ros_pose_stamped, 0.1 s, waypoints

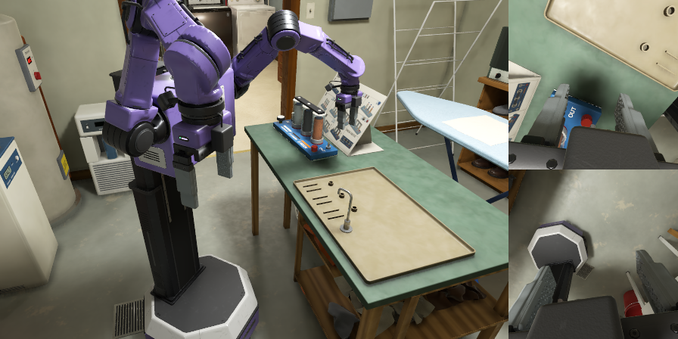R 417 -383 415, 0 0 -100, 0 -100 0, 94. L 450 458 215, 7 -3 -100, -43 -90 0, 54. Base. Camera 724 -768 736, -42 75 -51, 87 49 -1
right_pose: {position: {x: 0.4168, y: -0.3830, z: 0.4155}, orientation: {x: 1.000, y: 0.001, z: -0.001, w: 0.001}}
right_gripper: {position: 0.0940}
left_pose: {position: {x: 0.4499, y: 0.4577, z: 0.2154}, orientation: {x: 0.975, y: -0.221, z: 0.037, w: 0.006}}
left_gripper: {position: 0.0542}
base: {forward: 0.0000, left: 0.0000, turn_left: 0.000}

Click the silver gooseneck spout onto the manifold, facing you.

right_pose: {position: {x: 0.4168, y: -0.3825, z: 0.4161}, orientation: {x: 1.000, y: 0.002, z: -0.002, w: 0.000}}
left_pose: {position: {x: 0.5134, y: 0.3272, z: 0.2051}, orientation: {x: 0.976, y: -0.217, z: 0.036, w: 0.007}}
base: {forward: 0.0000, left: 0.0000, turn_left: 0.001}
